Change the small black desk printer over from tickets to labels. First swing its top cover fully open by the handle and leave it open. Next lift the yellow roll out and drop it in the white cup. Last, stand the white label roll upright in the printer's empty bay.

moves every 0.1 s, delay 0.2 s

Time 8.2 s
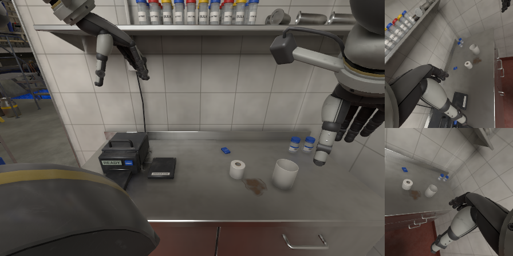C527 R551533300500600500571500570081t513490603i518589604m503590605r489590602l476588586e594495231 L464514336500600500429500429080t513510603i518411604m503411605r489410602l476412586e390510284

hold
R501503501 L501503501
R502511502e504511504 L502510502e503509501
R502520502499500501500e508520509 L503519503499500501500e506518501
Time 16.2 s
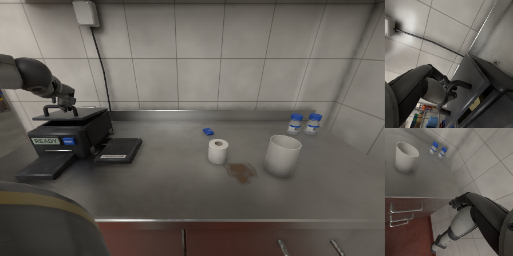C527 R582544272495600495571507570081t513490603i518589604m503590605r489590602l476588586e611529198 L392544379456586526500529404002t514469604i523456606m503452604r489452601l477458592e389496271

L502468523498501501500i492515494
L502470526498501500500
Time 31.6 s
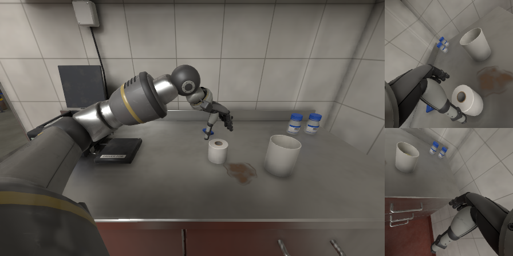C527 R582544272495600495571507570081t513490603i518589604m503590605r489590602l476588586e611529198 L521559361507600505414509449080t512509604i518415605m503412606r489412602l476413587e427547332

L500510499
L500519499
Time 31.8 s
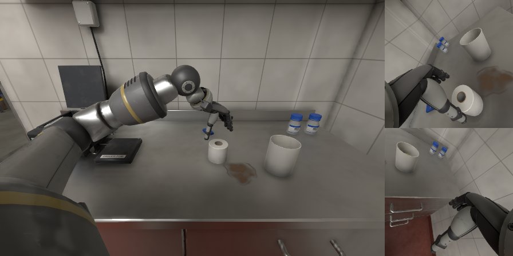C527 R582544272495600495571507570081t513490603i518589604m503590605r489590602l476588586e611529198 L521559361508600504414509449080t512509604i518415605m503412606r489412602l476413587e427547331

L500523499
L500524499
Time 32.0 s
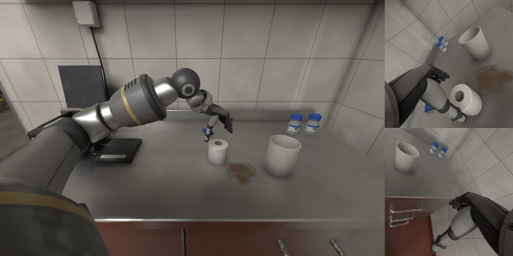C527 R582544272495600495571507570081t513490603i518589604m503590605r489590602l476588586e611529198 L521562361507600504414509449080t512509604i518415605m503412606r489412602l476413587e426547331

L500522499
L500520499
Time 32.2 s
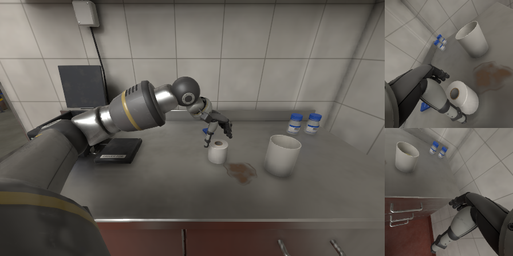C527 R582544272495600495571507570081t513490603i518589604m503590605r489590602l476588586e611529198 L521567360507600504414509449080t512509604i518415605m503412606r489412602l476413587e425548330

L500512499
hold
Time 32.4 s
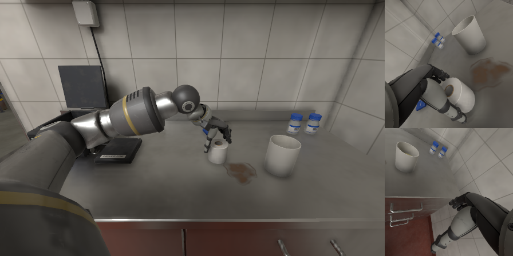C527 R582544272495600495571507570081t513490603i518589604m503590605r489590602l476588586e611529198 L521572360507600504414509449080t512509604i518415605m503412606r489412602l476413587e424549330

hold
Lt500496501i500499500m500501500r500501500l500501501
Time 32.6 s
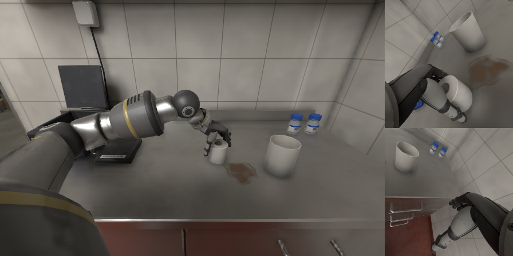C527 R582544272495600495571507570081t513490603i518589604m503590605r489590602l476588586e611529198 L521574360507600504414509449080t512509604i518415605m503412606r489412602l476413587e423549329

L500500500t500492501i500503500m500504500r500504500l501504502
Lt500489501i500507500m500508500r500508500l501506503
Lt500489500i500509500m500510500r500510500l500508504
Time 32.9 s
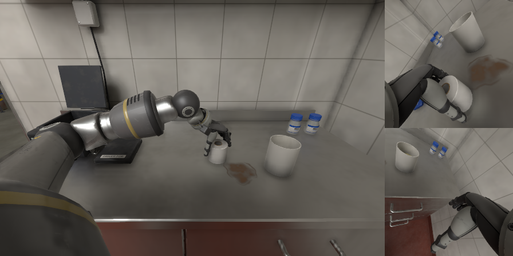C527 R582544272495600495571507570081t513490603i518589604m503590605r489590602l476588586e611529198 L521574360507600504414509449080t512507604i518414605m503412606r489412602l476414587e423549329

Lt500491500i500510500m500511500r500511500l500508503
Lt500498500i500503500m500510500r500509500
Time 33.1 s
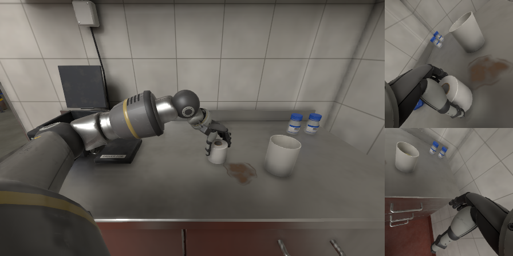C527 R582544272495600495571507570081t513490603i518589604m503590605r489590602l476588586e611529198 L521574360507600504414509449068t513499605i518420606m503418606r489418602l477418589e423549329

Lt500499500i500499500m500499500r500504500l500503501
Lt500490500i500501500m500499500
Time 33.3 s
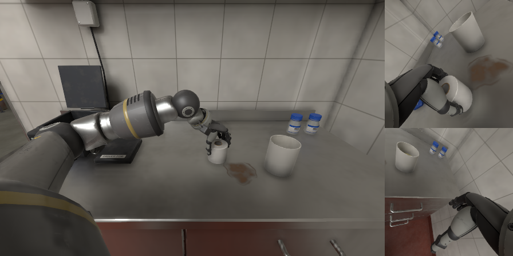C527 R582544272495600495571507570081t513490603i518589604m503590605r489590602l476588586e611529198 L521574360507600504414509449059t513496605i518424606m503423606r489425602l477424591e423549329

Lt500482499i500506500m500500499
Lt501480498i499509500m500505499l500501500
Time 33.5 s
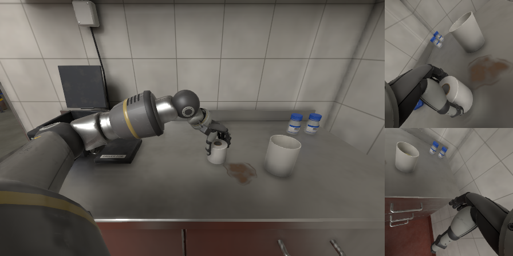C527 R582544272495600495571507570081t513490603i518589604m503590605r489590602l476588586e611529198 L521574360507600504414509449061t513497605i518424606m503423606r489427602l477425591e423549329

Li499510500r500501500
Li499512500m501508500r501503500l500501500
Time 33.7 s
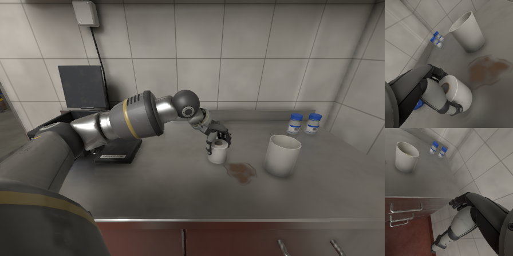C527 R582544272495600495571507570081t513490603i518589604m503590605r489590602l476588586e611529198 L521574360507600504414509449058t512493605i518423605m503422605r489426602l477425592e423549329

hold
hold
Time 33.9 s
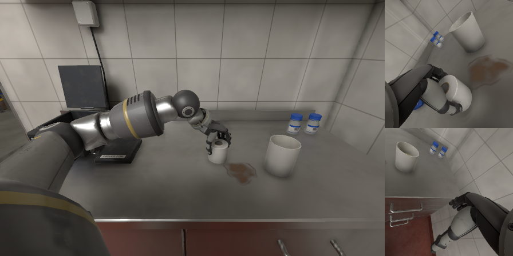C527 R582544272495600495571507570081t513490603i518589604m503590605r489590602l476588586e611529198 L521574360507600504414509449057t513493605i518424605m503423605r489427602l477426592e423549329

L499482500t500482498i500511500m500506499r500503500
L495465501500499500500
L485457504500495500500
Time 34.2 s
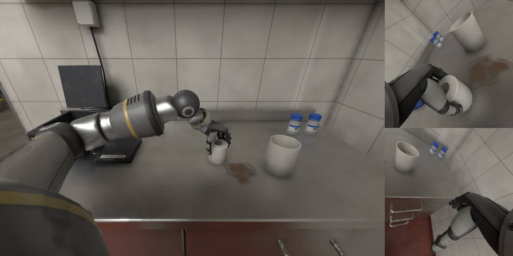C527 R582544272495600495571507570081t513490603i518589604m503590605r489590602l476588586e611529198 L521573360507600504414508449057t513494605i518424605m504423605r490427602l477426592e423549329

L472460506500492500500
L459470509500488500500
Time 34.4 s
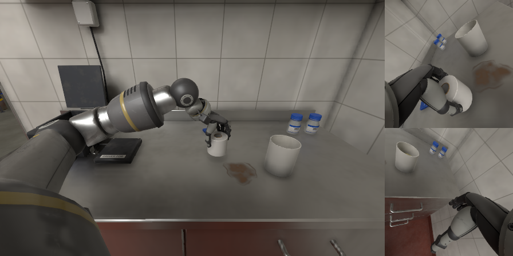C527 R582544272495600495571507570081t513490603i518589604m503590605r489590602l476588586e611529198 L520564360507600504415509448057t513494605i518424605m503423605r489428603l477426592e424548330

L451482511500485500500
L447489512500484500500
